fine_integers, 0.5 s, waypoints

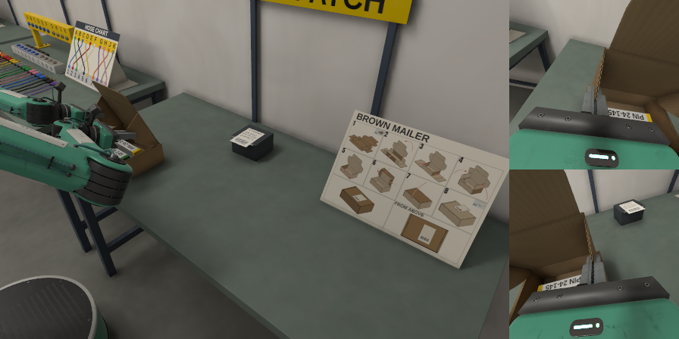R 580 -111 151, 92 -2 -39, -4 -100 -4, 2. L 580 102 152, 92 5 -40, 6 -100 3, 2. Base. Camera 119 -1120 758, 58 56 -59, 68 -73 -1
58002,-11091,15104,-26139,918,-17246,208,58024,10246,15202,-26141,-1066,-17133,228,0,0,0

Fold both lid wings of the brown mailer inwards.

56362,-11142,12647,-23733,936,-20486,0,56217,10230,12709,-23956,-1258,-20421,0,-23,-11,1
